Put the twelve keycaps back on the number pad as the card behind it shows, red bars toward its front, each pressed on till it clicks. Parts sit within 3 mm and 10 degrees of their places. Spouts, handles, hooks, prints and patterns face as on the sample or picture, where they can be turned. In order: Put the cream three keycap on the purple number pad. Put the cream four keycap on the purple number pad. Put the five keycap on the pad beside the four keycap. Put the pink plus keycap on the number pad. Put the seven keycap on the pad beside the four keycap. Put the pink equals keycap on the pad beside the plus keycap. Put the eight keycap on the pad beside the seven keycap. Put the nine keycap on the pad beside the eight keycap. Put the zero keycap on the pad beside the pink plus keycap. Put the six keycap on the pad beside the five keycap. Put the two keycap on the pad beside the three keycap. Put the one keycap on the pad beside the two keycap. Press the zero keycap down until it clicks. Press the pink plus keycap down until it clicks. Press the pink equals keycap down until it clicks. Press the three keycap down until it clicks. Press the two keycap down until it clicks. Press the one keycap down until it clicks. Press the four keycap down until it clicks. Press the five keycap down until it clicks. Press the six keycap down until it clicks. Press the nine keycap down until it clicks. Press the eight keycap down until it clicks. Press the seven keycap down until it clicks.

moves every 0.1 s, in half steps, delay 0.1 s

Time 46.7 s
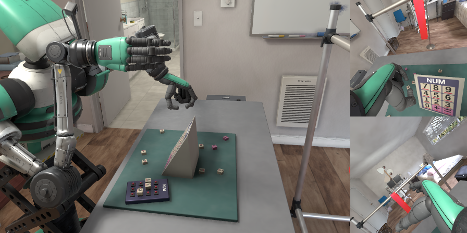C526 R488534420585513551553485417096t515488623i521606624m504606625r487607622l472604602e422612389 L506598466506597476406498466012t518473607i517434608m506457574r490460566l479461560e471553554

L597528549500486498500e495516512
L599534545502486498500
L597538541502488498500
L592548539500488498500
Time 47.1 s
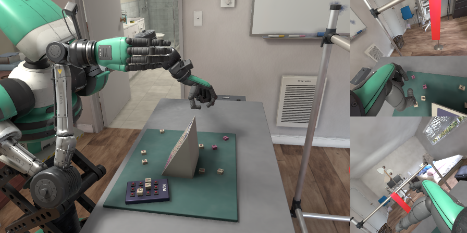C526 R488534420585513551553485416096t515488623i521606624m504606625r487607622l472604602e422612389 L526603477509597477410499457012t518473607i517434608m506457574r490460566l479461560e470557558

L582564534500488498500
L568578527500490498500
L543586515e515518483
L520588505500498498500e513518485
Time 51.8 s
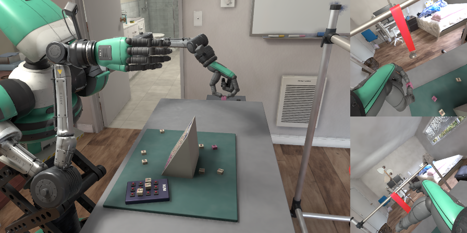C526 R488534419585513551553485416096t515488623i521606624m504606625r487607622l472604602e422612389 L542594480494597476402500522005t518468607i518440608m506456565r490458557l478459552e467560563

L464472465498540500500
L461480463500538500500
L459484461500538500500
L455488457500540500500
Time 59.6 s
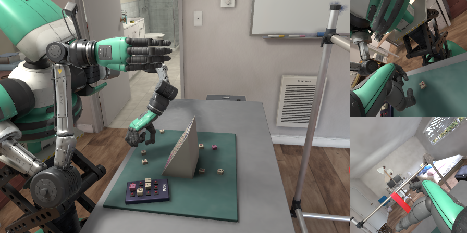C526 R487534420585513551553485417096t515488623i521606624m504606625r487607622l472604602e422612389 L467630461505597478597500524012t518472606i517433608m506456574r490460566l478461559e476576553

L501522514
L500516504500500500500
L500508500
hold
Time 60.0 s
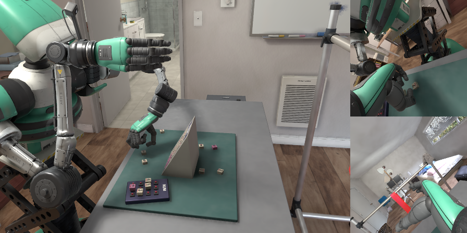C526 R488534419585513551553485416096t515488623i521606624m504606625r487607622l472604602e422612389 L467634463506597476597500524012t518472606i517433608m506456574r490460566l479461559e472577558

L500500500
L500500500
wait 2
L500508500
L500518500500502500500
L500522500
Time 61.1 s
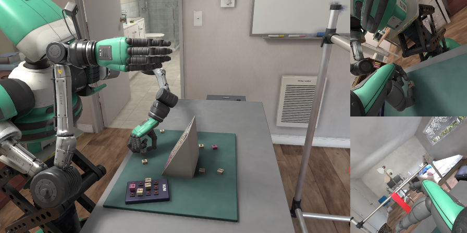C526 R488534419585513551553485416096t515488623i521606624m504606625r487607622l472604602e422612389 L467639463506597476597500523012t518472606i517433608m506456574r490460566l479461559e472579557

L500500500
hold
L500500500
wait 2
Lt500495500i501506499
hold
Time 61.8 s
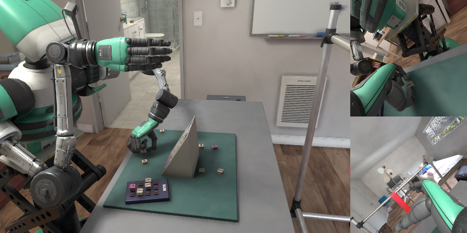C526 R488534419585513551553485416096t515488623i521606624m504606625r487607622l472604602e422612389 L467639463506597476597500523012t518472606i517433608m506456574r490460566l479461559e472579557

hold
Li501505500
Lt500499500i500505500
Lt500503500i500501500
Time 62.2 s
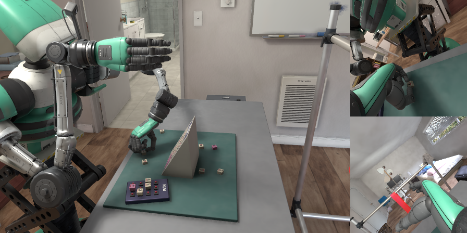C526 R488534419585513551553485416096t515488623i521606624m504606625r487607622l472604602e422612389 L467639463506597476597500523005t518468607i518440608m506456574r490460566l479461559e472579557

Lt500499498i500502498m500500499r500500498l500500499
Lt500498498m500500497r500500497l501500497
L500496500t501496498i501504498
L500490500m500500497r500500497
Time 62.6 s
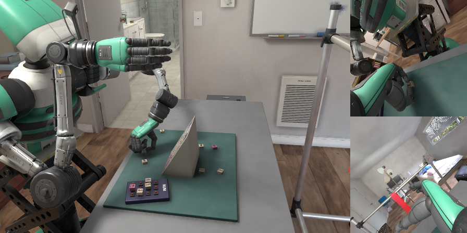C526 R488534419585513551553485416096t515488623i521606624m504606625r487607622l472604602e422612389 L467639463506597476597500523005t518468606i518440607m506456572r490460564l479461557e472579557

L500480500t500497499m500500497r500500497l500500498
L498466500500496500500m500500497l500500498
L501464492500490500500m500500497r500500497l500500498
L503472480500482500500m500500497l500499498
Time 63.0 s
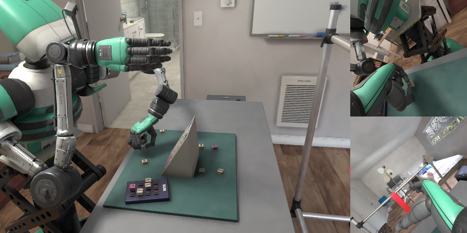C526 R488534419585513551553485416096t515488623i521606624m504606625r487607622l472604602e422612389 L467634463506597476597500525005t518468607i519440608m506456569r490460561l479461555e472578558

L508482470500474502500
L511486463500468502500m500500497r500499498l500499498e509490489
L513488459500464500500
L513488455500462498500
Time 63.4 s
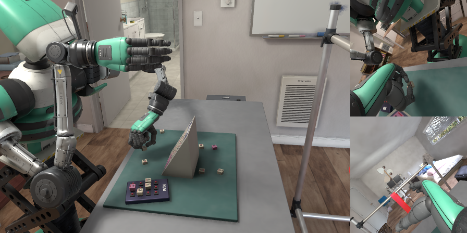C526 R488535420585513551553485416096t515488623i521606624m504606625r487607622l472604602e422612389 L469631457510597478590500544005t518468607i519440608m506456565r490459558l478460553e473576556

L513488453498462500500m500499500r500499499l500499500
L513490453498462500500
L513490455500462500500
L513492455500462498500
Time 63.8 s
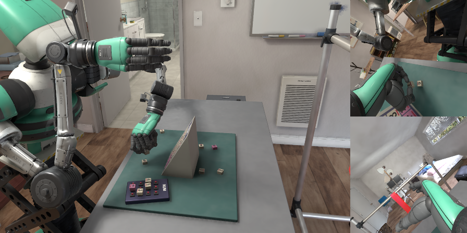C526 R488534420585513551553485416096t515488623i521606624m504606625r487607622l472604602e422612389 L473629447516597482574500567005t518468607i519440608m506455565r490458557l478459552e475575553

L513492453498462498500
L513492453498462500500e516482471
L513492455500462500500e516482467
L513494455500462500500e517486465
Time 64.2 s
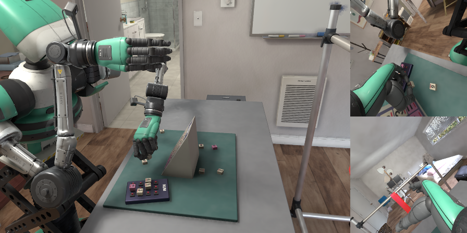C526 R488534420585513551553485416096t515488623i521606624m504606625r487607622l472604602e422612389 L476627437520597487553500585005t518468607i519440608m506455565r490458557l478459552e479573547

L513494455500460500500
L513496455500460500500
L513496455500462498500
L513498455500462498500
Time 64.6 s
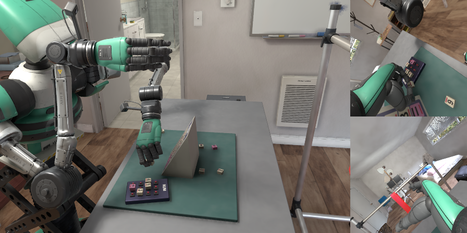C526 R488534419585513551553485416096t515488623i521606624m504606625r487607622l472604602e422612389 L479626428523597494528500596005t518468607i519440608m506455565r490458557l478459552e482571539

L513500457498462500500
L511502461498466500500
L508506469500472500500
L506512476500480500500
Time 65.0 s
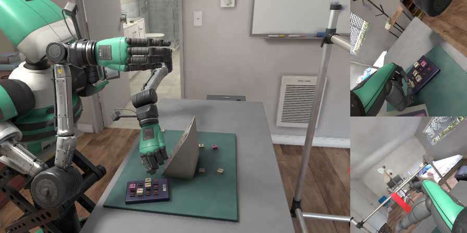C526 R488534419585513551553485416096t515488623i521606624m504606625r487607622l472604602e422612389 L481626419524597499502500600005t518468607i519440608m506455565r490458557l478459552e485570528

L503516486500488498500
L500518494500494498500
L500514500
hold
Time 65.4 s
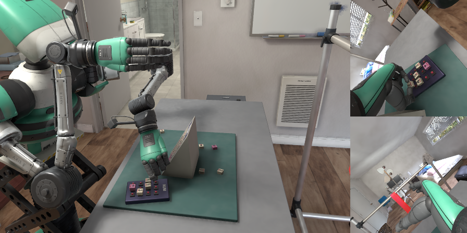C526 R488534419585513551553485416096t515488623i521606624m504606625r487607622l472604602e422612389 L482630417524597502494500600005t518468607i519440608m506455565r490458557l478459552e486572523

hold
L500500500
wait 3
L500502500502498502500
L500506500506494504500
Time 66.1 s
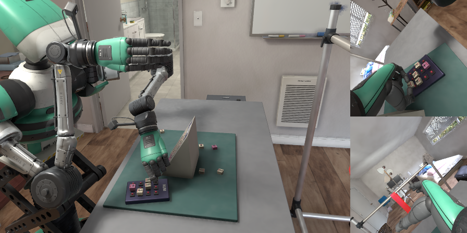C526 R488534419585513551553485416096t515488623i521606624m504606625r487607622l472604602e422612389 L482631417524597502494500600005t518468607i519440608m506455565r490458557l478459552e486572523

L500510500
L500512498
L500510500
L500508500
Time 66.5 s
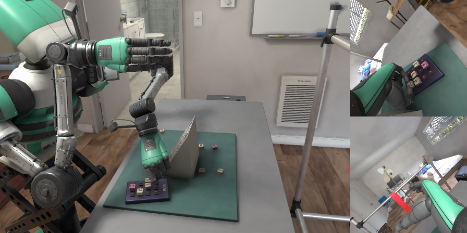C526 R488534419585513551553485416096t515488623i521606624m504606625r487607622l472604602e422612389 L482633417522597505492497600005t518468607i519440608m506455565r490458557l478459552e486573522

hold
L500502500e500494500
hold
L500500502
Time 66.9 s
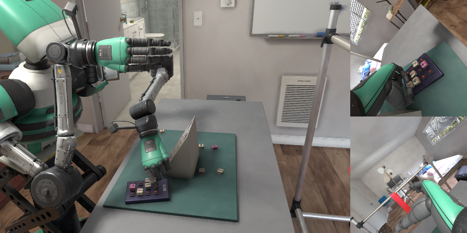C526 R488534419585513551553485416096t515488623i521606624m504606625r487607622l472604602e422612389 L482634417522597504492497600005t518468607i519440608m506455565r490458557l478459552e486573522

hold
hold
hold
Lt500498499i500502500
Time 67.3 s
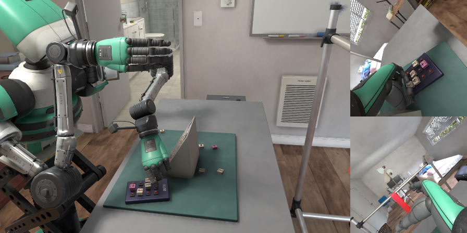C526 R488534419585513551553485416096t515488623i521606624m504606625r487607622l472604602e422612389 L482634417522597504492497600005t518468607i519440608m506455565r490458557l478459552e486573522

L500496500t500499500i500501500
Lt500501500i500499500
L500494500t500502500i500498499
L498488500t500503500i500497500
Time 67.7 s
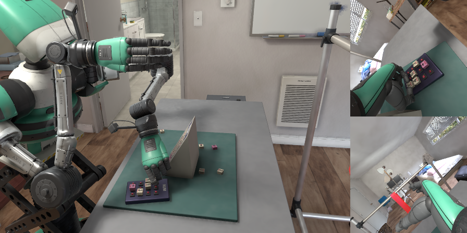C526 R488534419585513551553485416096t515488623i521606624m504606625r487607622l472604602e422612389 L482633417522597504492497600006t518468607i518440608m506455565r490458557l478459552e486573522

L498478500t500504500i499495500m500501503r500500502l500500502
L500462500m500501506r500500504l500500503
L500444500i499497500m500501507r500501503l501502505
L500424498m500500506r500503504l500501503
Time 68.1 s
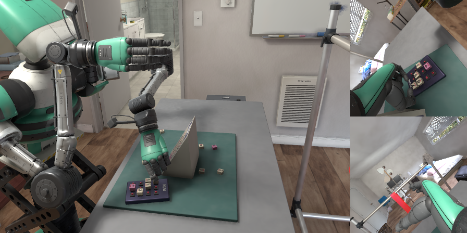C526 R488534419585513551553485416096t515488623i521606624m504606625r487607622l472604602e422612389 L482629417522597504492497600011t518472607i518435608m506456567r490458559l478459554e486571522

L500408498500498500500t499500500r500502504e496456502
L500396500m500500502l500500502e494450502
L504390502500498500500e494454506
L513394513500498500500m500500501r500499502l501501502e493462514
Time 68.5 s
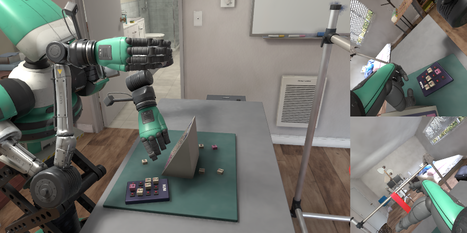C526 R488534419585513551553485416096t515488623i521606624m504606625r487607622l472604602e422612389 L482608417522597504491498600012t517473607i517434608m506456573r490461564l478460558e485562523

L528402526e490466525
L549422546498498500500
L564444563498496500500
L573474575
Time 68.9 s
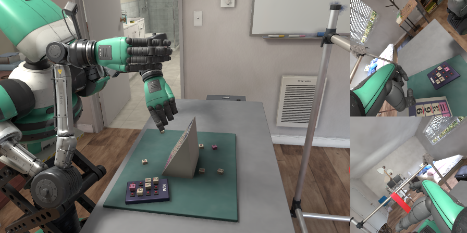C526 R488534419585513551553485416096t515488623i521606624m504606625r487607622l472604602e422612389 L490589424523597504489499599012t517473607i517434608m506456574r490460566l479461559e483556528

L577490578500498500500
L579500580500498500500e482518561
L579500580e478512559
L577500578500498498500
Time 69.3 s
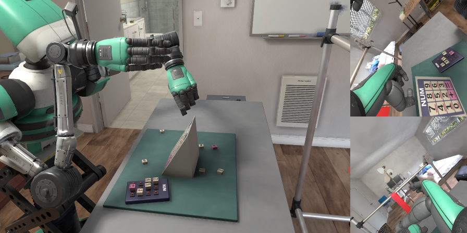C526 R488535419585513551553485417096t515488623i521606624m504606625r487607622l472604602e422612389 L506587440523597504488499599012t517473607i517434608m506456574r490460566l479461559e480559542

L577500578500496498500
L577504578
L579508578500498500500
L571532571500496500500
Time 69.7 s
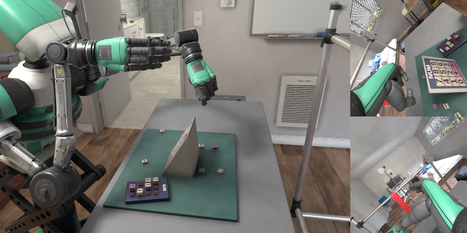C526 R487534419585513551553485416096t515488623i521606624m504606625r487607622l472604602e421612389 L522588457523597504486500599012t517473607i517434608m506456574r490460566l479461559e476563551

L562554563
L543580545500498498500
L526598528500498498500e489520519
L511608511
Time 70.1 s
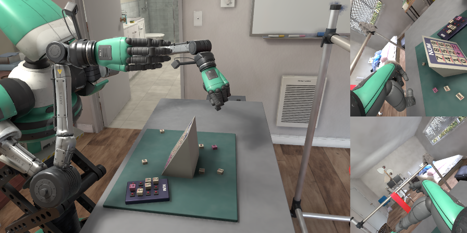C526 R488534420585513551553485416096t515488623i521606624m504606625r487607622l472604602e421612389 L534601468523597504484500599012t517473607i517434608m506456574r490460566l479461559e473568556

L502608502
L498602500500498498500
L498592502
L498570500
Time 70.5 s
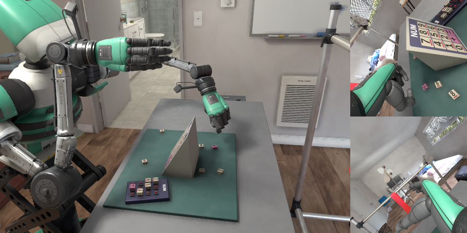C526 R488534419585513551553485416096t515488623i521606624m504606625r487607622l472604602e422612389 L535623469524597504483500598012t517473607i517434608m506456574r490460566l479461559e472573558

L498552500498500500500
L500534500
L500522500
L500510500
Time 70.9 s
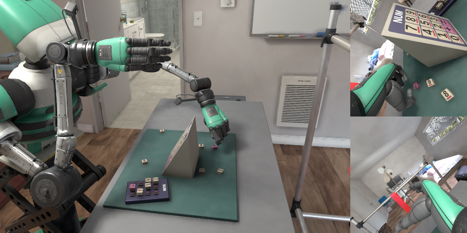C526 R488534419585513551553485416096t515488623i521606624m504606625r487607622l472604602e422612389 L535633469524597503483501598012t517473607i517434608m506456574r490460566l479461559e472576558

L500504500
hold
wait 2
L498508500
L498516502
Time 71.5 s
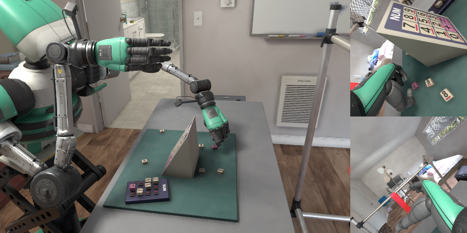C526 R488534419585513551553485416096t515488623i521606624m504606625r487607622l472604602e422612389 L535634469524597503483501598012t517473607i517434608m506456574r490460566l479461559e472577558

L498520502502500500500
L500518500
L500514500
L500508500
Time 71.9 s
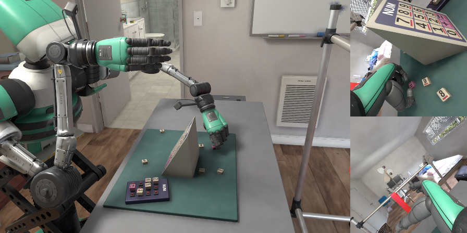C526 R488534419585513551553485416096t515488623i521606624m504606625r487607622l472604602e422612389 L535638469524597504483500598012t517473607i517434608m506456574r490460566l479461559e472578558

hold
hold
hold
Lt501495500i501505500
hold
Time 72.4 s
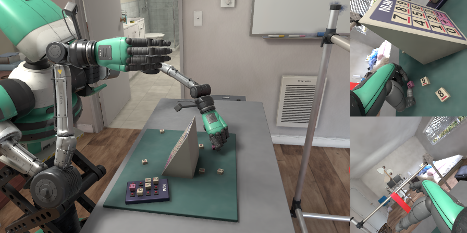C526 R488534419585513551553485416096t515488623i521606624m504606625r487607622l472604602e422612389 L535639469524597504483500598012t517472607i517434608m506456574r490460566l479461559e472578557

Lt500495500i500505500
Li500505500
Li501505500
Lt500503499i500501499
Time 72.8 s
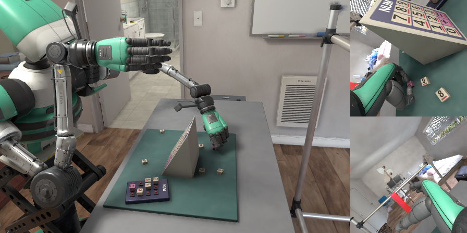C526 R488534419585513551553485416096t515488623i521606624m504606625r487607622l472604602e422612389 L535639469524597504483500598005t517468607i518439608m506456574r490460566l479461559e472578557

Lt501499498i501502498m500500498r500500499l500500499
Lt501498498i500502498m500500497r500500497l500500497
L500496500t501496499i501504499m500500497
L500490500t500497499m500500497r500500497
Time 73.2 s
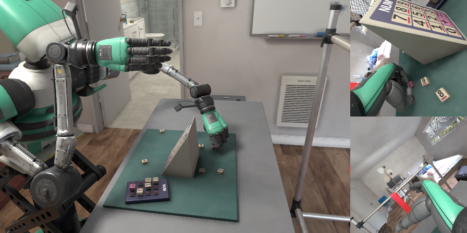C526 R488534419585513551553485416096t515488623i521606624m504606625r487607622l472604602e422612389 L535639469524597504483500598005t518468606i518440608m506456572r491460564l479461557e472578557

L500478500i501505498m500500497r500500497l501499498
L500462500500502500500m500500497l501499498e500484502
L499456488500508500500m500500497r500500497l500499498
L494458468502516500500
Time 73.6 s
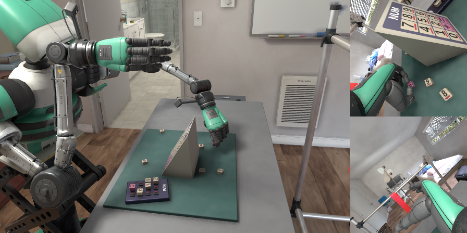C526 R488534419585513551553485416096t515488623i521606624m504606625r487607622l472604602e422612389 L535634469524597504484500599005t518468607i519441608m506456568r491460561l479460555e472577558

L492466441502524500500m500500497r499499498l500500498
L490474419502532500500
L487482405504538500500
L485486399504540500500m500499499r500499499l500499499e540498415
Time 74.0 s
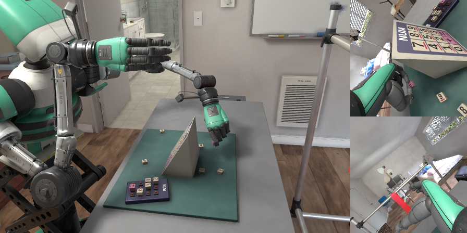C526 R488534420585513551553485416096t515488623i521606624m504606625r487607622l472604602e422612389 L533627455524597501503498600005t518468607i519441608m506456565r490459559l479460553e477575550

L485488397504538500500e535496408
L485488399502538498500e529500404
L479488402502540498500e521502405
L472492410502540498500
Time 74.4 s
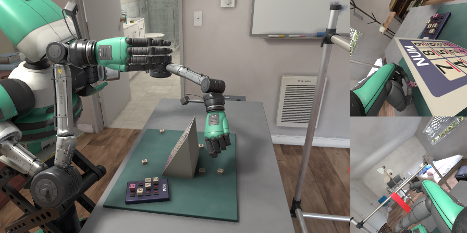C526 R488534419585513551553485416096t515488623i521606624m504606625r487607622l472604602e422612389 L530625434524597496531496595005t518468607i519441608m506455564r490459558l478459552e485575531

L466490417502540496500
L459492427502538496500
L450492436502538496500
L444494446504538498500
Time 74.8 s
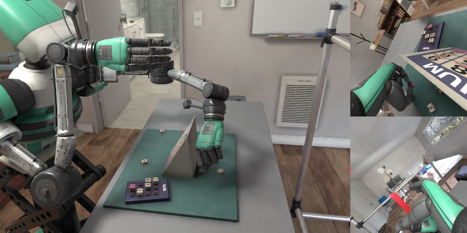C526 R488534419585513551553485416096t515488623i521606624m504606625r487607622l472604602e422612389 L522623417524597491557493582005t518468607i519441608m506455564r490459558l478459552e486576513

L435494455504540498500e495492454
L429494461502540498500
L420494470502538496500
L411498480502538496500
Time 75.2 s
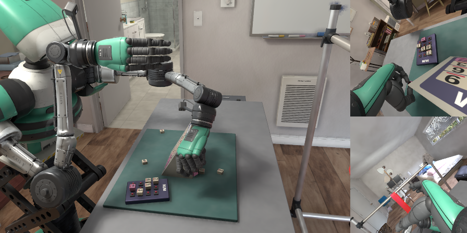C526 R488534419585513551553485416096t515488623i521606624m504606625r487607622l472604602e422612389 L508622407523596487578490562005t518468607i519441608m506455564r490459558l478459552e486575503

L405498487502540498500
L402500491502540498500e499498490
L400500493500540498500e499496490
L398502495500540498500e497498486
